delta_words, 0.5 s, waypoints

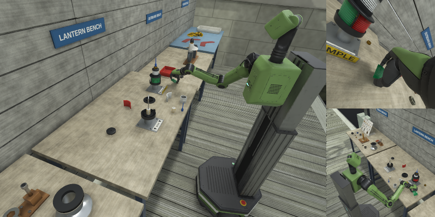R 135 724 1402, -5 95 30, -73 -24 63, 30, tips 15 16 124, 16 77 125, 6 45 63, -10 42 56. Base. Camera 778, 3 59 80, 100 -5 0

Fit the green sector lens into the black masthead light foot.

R right 4 up 12 tipnear 7 cw 11 tipleft 15 close 16t501509499i501491499m500500500r500499500
